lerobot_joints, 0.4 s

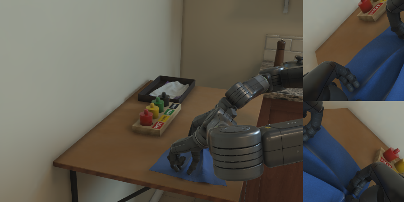R joints 67 34 -80 115 -146 80 -111, 465 -63 914, 4 1 -100, 98 19 4, 3, tips 16 39 122, 23 57 124, 6 58 124, -10 42 57, -22 41 52. L joints 88 43 -104 117 41 -63 78, 470 115 915, 4 -1 -100, -98 21 -4, 22, tips 15 -29 124, 24 -67 126, 6 -66 125, -10 -40 66, -21 -39 60. Torso joints 320. Base. Camera 179 1085 1531, 36 -86 -36, -92 -39 1
{"right_j1.pos": 67.0, "right_j2.pos": 34.1, "right_j3.pos": -79.8, "right_j4.pos": 114.8, "right_j5.pos": -146.3, "right_j6.pos": 79.5, "right_j7.pos": -110.9, "right_grip.pos": 4, "right_thumb_x.pos": 16.2, "right_thumb_y.pos": 39.4, "right_thumb_z.pos": 122.1, "right_index_x.pos": 23.5, "right_index_y.pos": 57.3, "right_index_z.pos": 124.4, "right_middle_x.pos": 6.1, "right_middle_y.pos": 58.3, "right_middle_z.pos": 123.9, "right_ring_x.pos": -9.7, "right_ring_y.pos": 41.6, "right_ring_z.pos": 57.3, "right_little_x.pos": -21.7, "right_little_y.pos": 41.0, "right_little_z.pos": 51.9, "left_j1.pos": 88.2, "left_j2.pos": 42.8, "left_j3.pos": -104.5, "left_j4.pos": 116.9, "left_j5.pos": 40.7, "left_j6.pos": -62.9, "left_j7.pos": 78.0, "left_grip.pos": 23, "left_thumb_x.pos": 15.0, "left_thumb_y.pos": -29.4, "left_thumb_z.pos": 123.6, "left_index_x.pos": 23.6, "left_index_y.pos": -66.6, "left_index_z.pos": 125.7, "left_middle_x.pos": 6.0, "left_middle_y.pos": -66.3, "left_middle_z.pos": 125.1, "left_ring_x.pos": -10.3, "left_ring_y.pos": -39.7, "left_ring_z.pos": 65.7, "left_little_x.pos": -21.4, "left_little_y.pos": -39.2, "left_little_z.pos": 59.7, "t1.pos": 319.5, "forward.pos": 0.0, "left.pos": 0.0, "turn_left.pos": 0.0}

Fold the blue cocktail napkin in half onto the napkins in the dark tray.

{"right_j1.pos": 66.9, "right_j2.pos": 34.2, "right_j3.pos": -79.8, "right_j4.pos": 114.8, "right_j5.pos": -146.3, "right_j6.pos": 79.5, "right_j7.pos": -110.9, "right_grip.pos": 10, "right_thumb_x.pos": 15.1, "right_thumb_y.pos": 33.8, "right_thumb_z.pos": 124.3, "right_index_x.pos": 23.5, "right_index_y.pos": 58.3, "right_index_z.pos": 125.4, "right_middle_x.pos": 6.0, "right_middle_y.pos": 59.6, "right_middle_z.pos": 124.7, "right_ring_x.pos": -9.7, "right_ring_y.pos": 41.2, "right_ring_z.pos": 61.3, "right_little_x.pos": -21.0, "right_little_y.pos": 39.9, "right_little_z.pos": 56.2, "left_j1.pos": 88.3, "left_j2.pos": 42.7, "left_j3.pos": -104.5, "left_j4.pos": 116.9, "left_j5.pos": 40.7, "left_j6.pos": -62.9, "left_j7.pos": 78.0, "left_grip.pos": 30, "left_thumb_x.pos": 14.9, "left_thumb_y.pos": -22.6, "left_thumb_z.pos": 125.6, "left_index_x.pos": 23.6, "left_index_y.pos": -66.6, "left_index_z.pos": 125.7, "left_middle_x.pos": 6.0, "left_middle_y.pos": -66.2, "left_middle_z.pos": 125.1, "left_ring_x.pos": -10.4, "left_ring_y.pos": -39.7, "left_ring_z.pos": 65.6, "left_little_x.pos": -21.1, "left_little_y.pos": -39.0, "left_little_z.pos": 60.1, "t1.pos": 319.4, "forward.pos": 0.0, "left.pos": -0.2, "turn_left.pos": 0.0}
